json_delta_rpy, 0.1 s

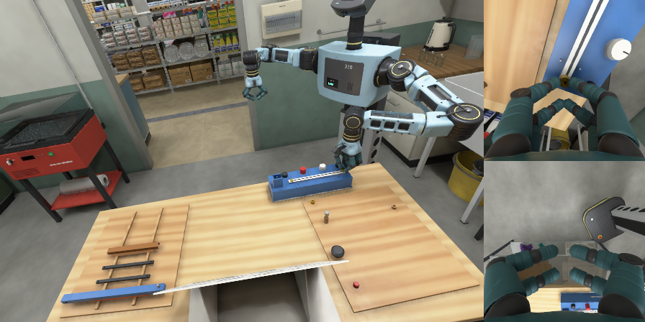R 362 -340 235, 0 0 -100, -87 50 0, 13, tips 19 -15 109, 19 14 109, -19 15 109, -19 -15 109. L 349 230 94, 0 0 -100, -11 -99 0, 10, tips 19 13 130, 19 -13 131, -19 -6 128, -19 6 128. Base. Camera 1083 678 770, -39 -70 -60, -81 57 -14

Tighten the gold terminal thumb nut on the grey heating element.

{"left": {"rotation": {"roll": 0.0, "pitch": 0.0, "yaw": -0.2}, "grip": 0.00}}
